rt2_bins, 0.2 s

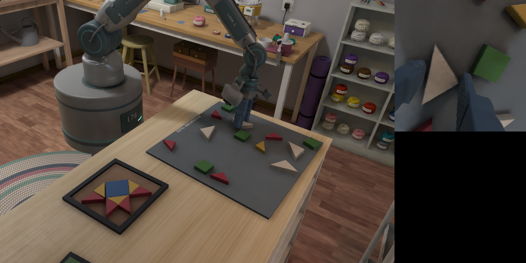R 593 37 31, -1 -21 -98, -5 -98 21, 47. Base. Camera 874 -935 676, -34 75 -57, 89 45 6

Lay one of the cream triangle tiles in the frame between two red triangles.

0 128 128 128 128 128 128 145 128 128 128
